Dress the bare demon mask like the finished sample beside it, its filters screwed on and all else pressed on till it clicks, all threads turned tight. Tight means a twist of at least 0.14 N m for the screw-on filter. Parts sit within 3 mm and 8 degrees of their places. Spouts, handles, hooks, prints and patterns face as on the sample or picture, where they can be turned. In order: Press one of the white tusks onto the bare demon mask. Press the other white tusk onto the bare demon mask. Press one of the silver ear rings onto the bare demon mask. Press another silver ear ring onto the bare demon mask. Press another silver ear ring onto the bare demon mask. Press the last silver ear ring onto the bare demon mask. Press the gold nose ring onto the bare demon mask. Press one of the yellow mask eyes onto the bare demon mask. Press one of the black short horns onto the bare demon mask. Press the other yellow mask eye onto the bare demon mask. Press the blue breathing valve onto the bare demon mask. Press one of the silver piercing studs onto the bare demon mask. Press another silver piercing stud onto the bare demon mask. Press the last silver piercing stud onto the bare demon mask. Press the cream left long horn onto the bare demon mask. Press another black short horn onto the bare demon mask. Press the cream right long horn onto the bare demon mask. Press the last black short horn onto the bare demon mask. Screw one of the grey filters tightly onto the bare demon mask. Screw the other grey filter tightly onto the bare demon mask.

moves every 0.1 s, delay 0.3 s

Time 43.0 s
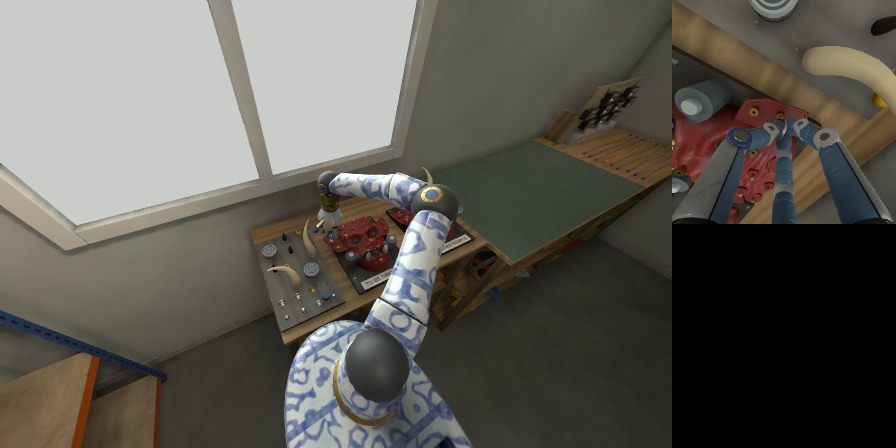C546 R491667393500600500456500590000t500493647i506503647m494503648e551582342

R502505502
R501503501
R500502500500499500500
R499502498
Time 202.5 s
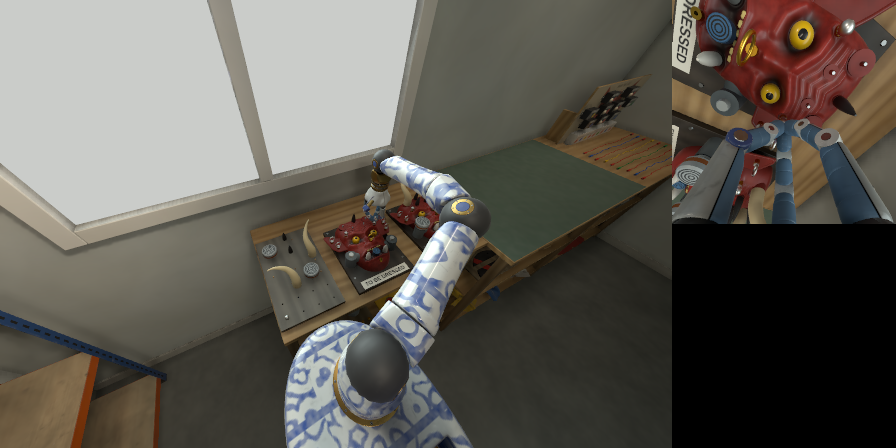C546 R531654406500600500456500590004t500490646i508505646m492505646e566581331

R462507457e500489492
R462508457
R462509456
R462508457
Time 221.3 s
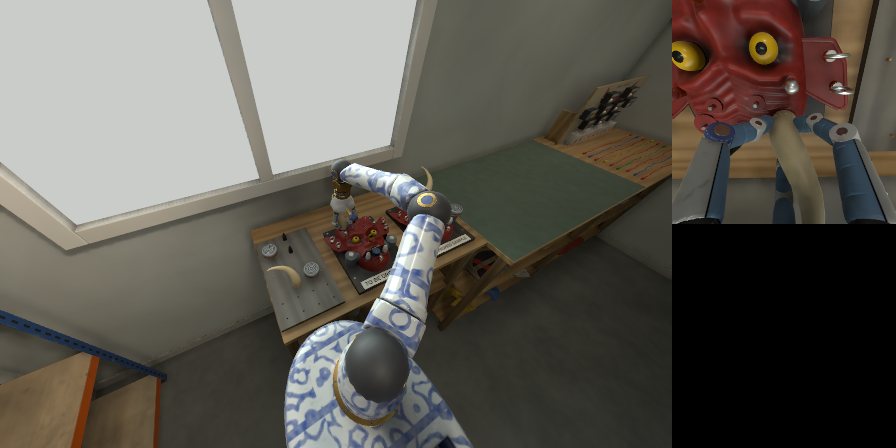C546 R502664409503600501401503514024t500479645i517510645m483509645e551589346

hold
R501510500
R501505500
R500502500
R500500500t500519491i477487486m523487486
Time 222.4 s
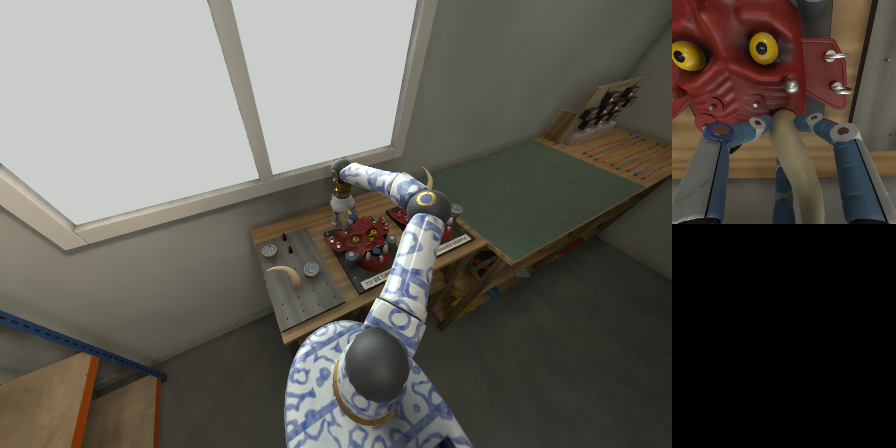C546 R503664408503600501401503515029t500477646i519511646m481510646e550588345

Rt500494500i506504500m494504500
Rt500496501i506503501m495503501
Rt500498501m497502501
hold
R500499500
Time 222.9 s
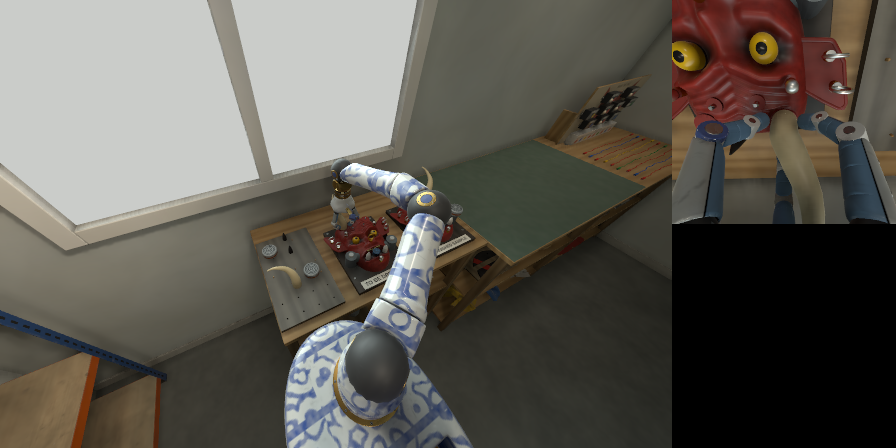C546 R503664408503600500401503515041t500471646i524514646m476514645e550588345

R500496500
R500487500
R500477499
R500464499
R500455500t500503500i499499501m502499501
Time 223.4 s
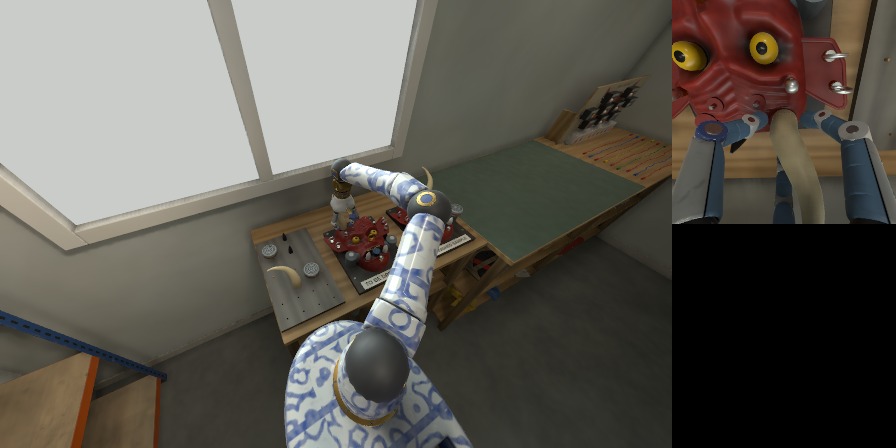C546 R503664408503600501401503515043t500470647i526515646m475514646e550587345

R496456498t500505500i497498501m504498501
R490463496t500505500i496498500m504498500
R478477492t500504500i495497500m505498500
R467492487499500501500t500503499i495498498m505497498
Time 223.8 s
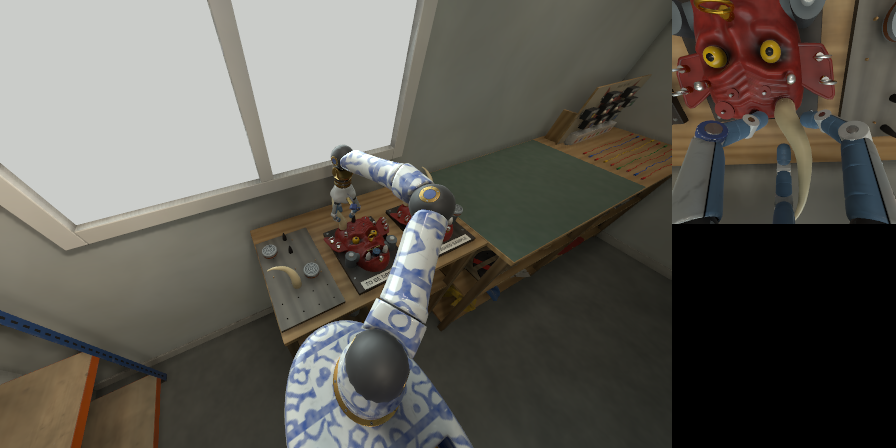C546 R503649408503600501401503515043t500471647i526515646m475514646e549581342

R458506484t500511495i486492493m515491493
R453515482500500501500t500503499i497498499m503498499
R452522481t500508497i490494496m510494495
R453525481500500501500t500495503i506503504m493504504
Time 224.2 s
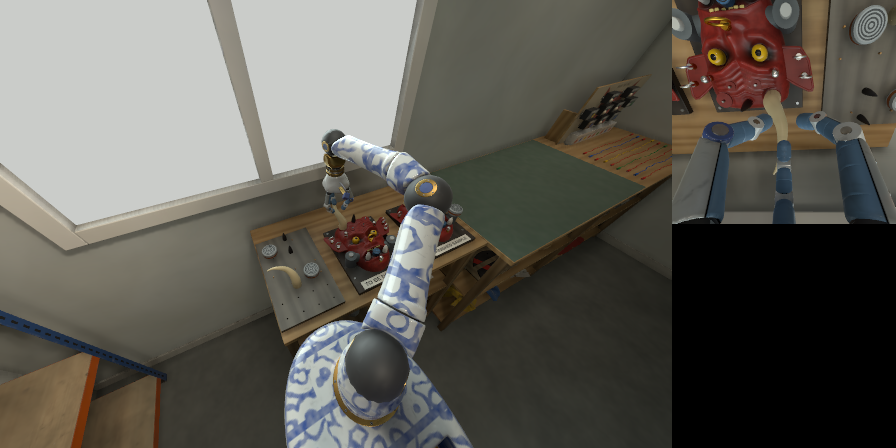C546 R494639405503600500401503515031t500477646i521512646m480512647e545576342

R455526482
R455527482500501502500
R457529483
R460531484t500499500
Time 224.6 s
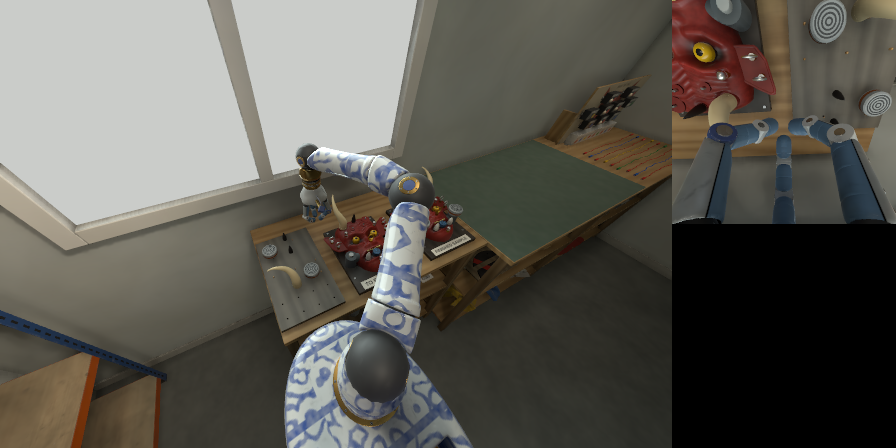C546 R472649396502600500401502515018t500482645i514508644m486508644e534578347

R469530488500500501500
R477527491
R487521494
R494514497
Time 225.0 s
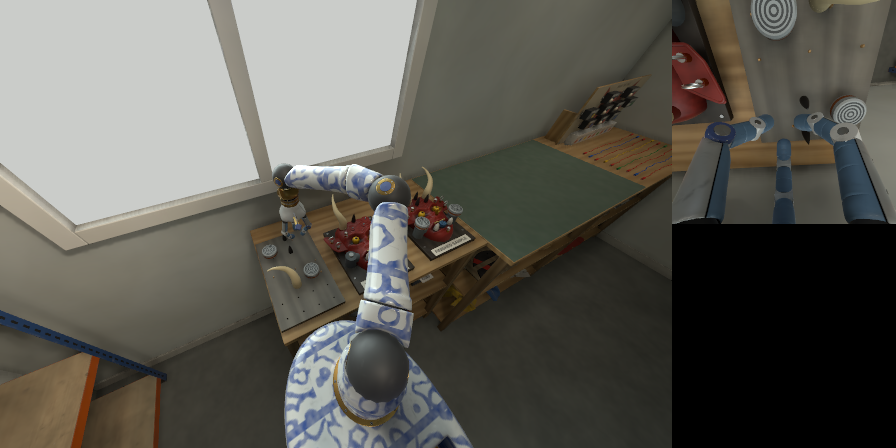C546 R455661389501600500401501516028t500478647i519511647m481511647e524583351

R499506499500500501500
R500502500
hold
hold
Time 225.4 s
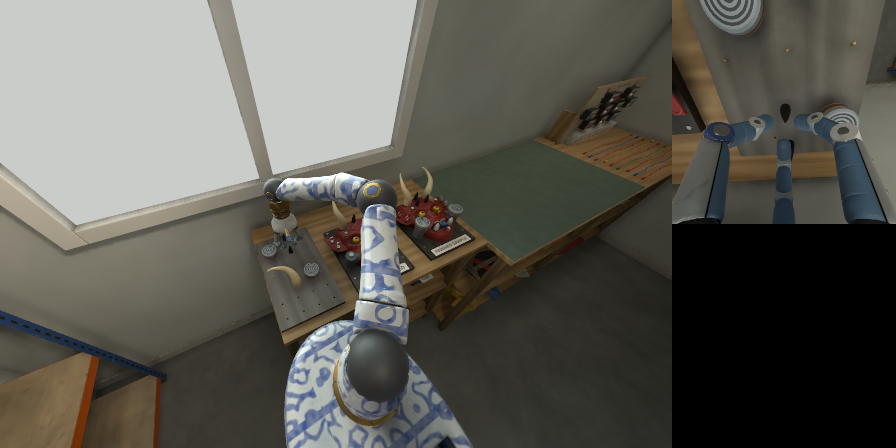C546 R450669387501600500401501516029t500478646i519511647m481511647e521586353

R500509500
R499518500
R499523500
R500522500t500503500i497499500m503498500
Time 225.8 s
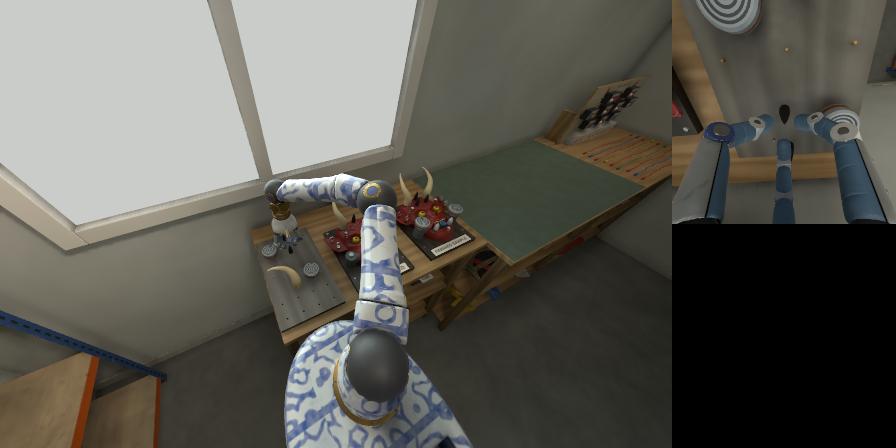C546 R450670387500600500401500516029t500478646i519511647m481511647e521587353

R500517500t500505500i495498500m505497500
R500510500i495497500m505497500
Rt500505500i495497500m505497500
R501501500t500505500i495497500m505497500
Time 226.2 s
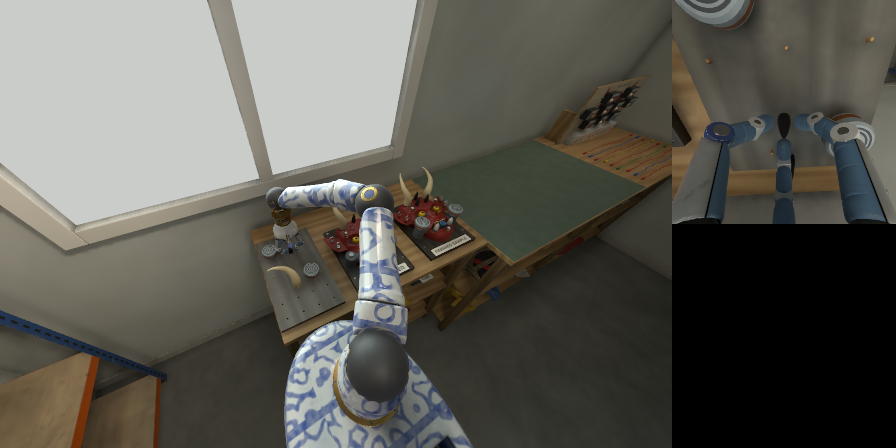C546 R449679387500600500401500516026t500479646i518511647m482510647e520592354

R500500500t500505500i495497499m506497499
Rt500501500i498499499m503499499
Rt500505497i492495495m508495495
Rt500510494i486492492m514492491
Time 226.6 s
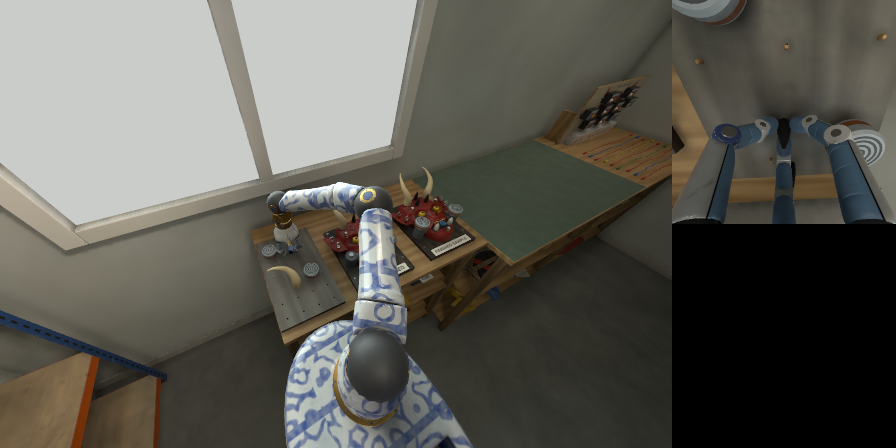C546 R449681387500600500401500516015t500485647i513508647m487507648e520592355

Rt500509495i488493493m512493492
Rm511494494
R500498500m511494494
R501492500
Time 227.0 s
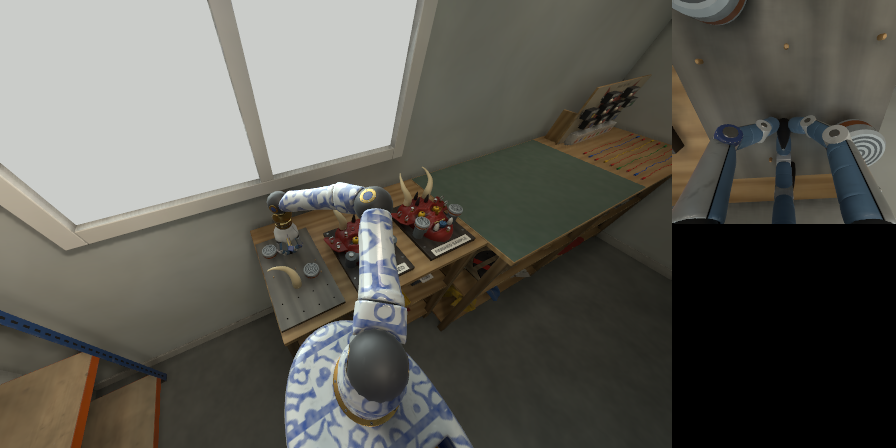C546 R449681387500600500401500516012t500485646i512507646m488506647e520592355

R502483501
R508471502
R516462504
R527460507t500510496i487493493m513493493
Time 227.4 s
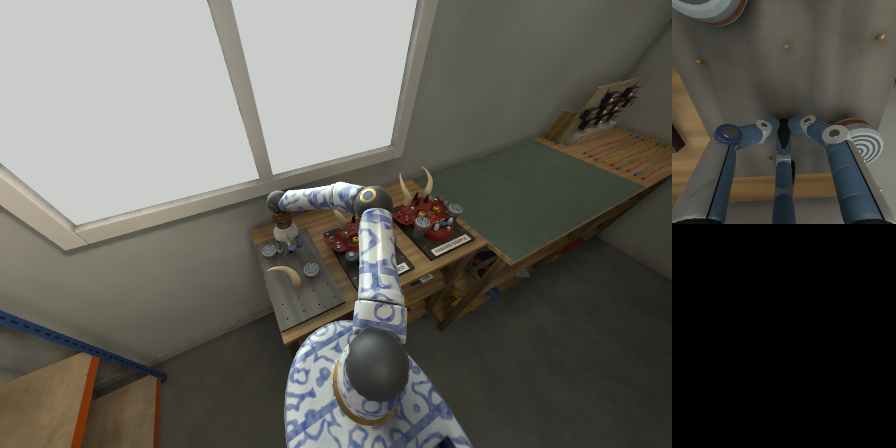C546 R450679387500600500401500516012t500486646i512507646m488506646e521591354

R536463510t500511494i485492491m515492491
R543468512t500512494i484491490m516491490e532487488
R545472512
R547475513
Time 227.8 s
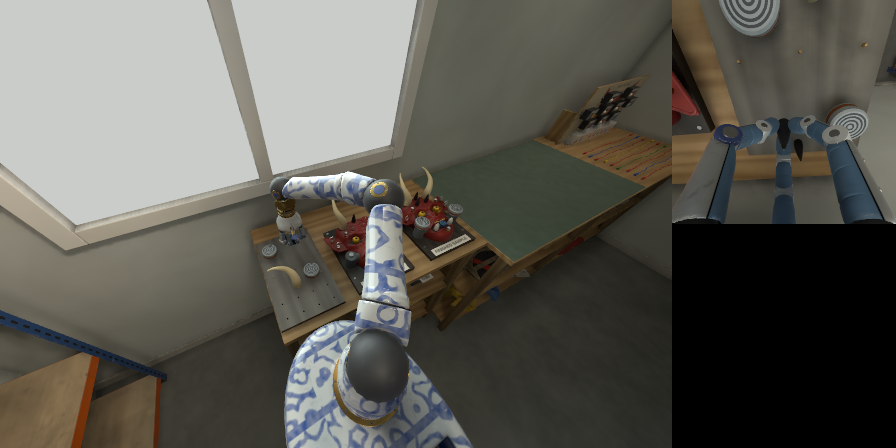C546 R458664389500600500401500516012t500486646i512507646m488506646e530582350

R547478512
R548481513
R549484514
R551488514
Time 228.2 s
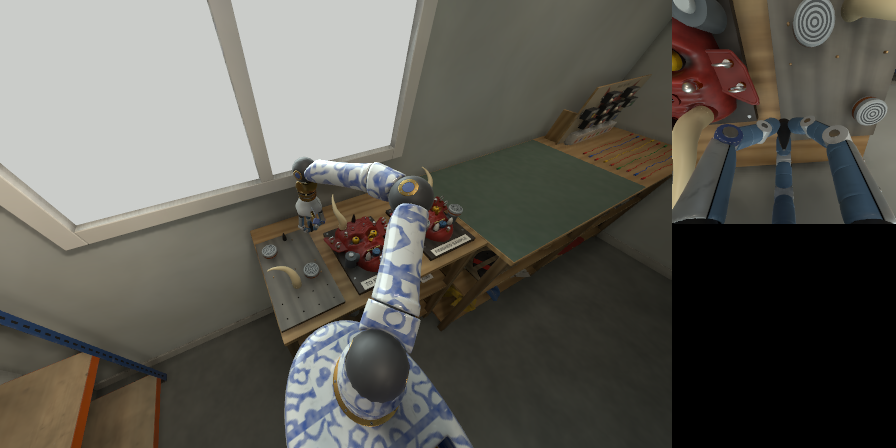C546 R477652394499600500401499516012t500486646i512507646m488506646e543578344

R551495513
R545506512
R537517510
R524525507
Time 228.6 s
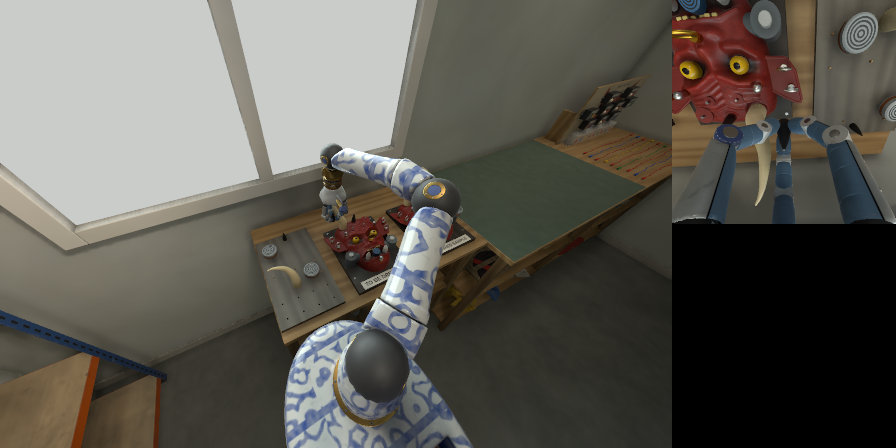C546 R498646400499600500401499515012t500486646i512507646m488506646e553577338

R514528504500500499500
R506523501
R502516500
R500507500
